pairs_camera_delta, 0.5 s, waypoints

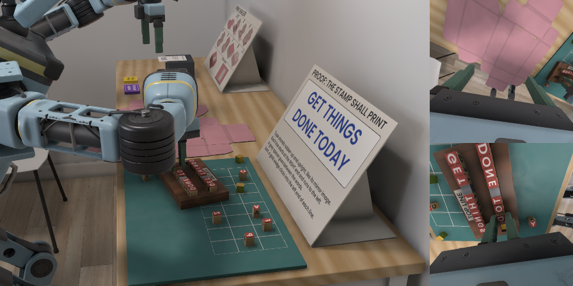R -94 53 1238, 1 91 42, -92 18 -35, 17. L -184 -291 1477, -1 91 41, 42 38 -83, 110. Base. Camera 620, 1 -91 -41

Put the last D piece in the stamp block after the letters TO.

R: position x=+1 y=+10 z=+1 rotation rx=+0.1 ry=+0.0 rz=+0.0 grip=+16 | L: position x=+0 y=+0 z=+0
